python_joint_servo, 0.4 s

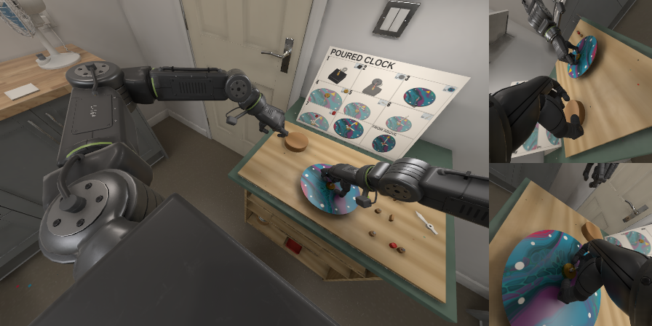R joints 105 33 -124 110 80 -26 20, 475 -28 40, 0 0 -100, 45 89 -1, 21, tips 13 16 91, 14 63 92, 5 37 62, -8 34 55, -18 33 50. L joints 97 69 -101 115 104 -43 -47, 493 204 121, 33 0 -95, -17 98 -6, 18, tips 14 -18 90, 14 -61 91, 5 -37 62, -8 -34 55, -18 -33 50. Torso joints 682. Base. Camera 113 44 503, 48 35 -80, 59 -81 0
right.servo_j([1.829, 0.574, -2.167, 1.923, 1.400, -0.450, 0.343])
right.gripper.move(0.021)
right.move_thumb(0.013, 0.016, 0.091)
right.move_index(0.014, 0.063, 0.092)
right.move_middle(0.005, 0.037, 0.062)
right.move_ring(-0.008, 0.034, 0.055)
right.move_little(-0.018, 0.033, 0.050)
left.servo_j([1.693, 1.212, -1.762, 2.011, 1.811, -0.743, -0.823])
left.gripper.move(0.018)
left.move_thumb(0.014, -0.018, 0.090)
left.move_index(0.014, -0.061, 0.091)
left.move_middle(0.005, -0.037, 0.062)
left.move_ring(-0.008, -0.034, 0.055)
left.move_little(-0.018, -0.033, 0.050)
torso.move(0.682)
base.move(0.000, 0.000, 0.000)

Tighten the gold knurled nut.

right.servo_j([1.637, 0.596, -1.912, 1.717, 2.015, -0.723, -0.743])
right.move_thumb(0.014, 0.016, 0.091)
right.move_middle(0.005, 0.037, 0.061)
right.move_ring(-0.008, 0.034, 0.054)
right.move_little(-0.017, 0.033, 0.050)
left.servo_j([1.693, 1.211, -1.762, 2.010, 1.812, -0.743, -0.824])
left.move_middle(0.006, -0.037, 0.062)
left.move_ring(-0.008, -0.033, 0.055)
left.move_little(-0.017, -0.033, 0.050)
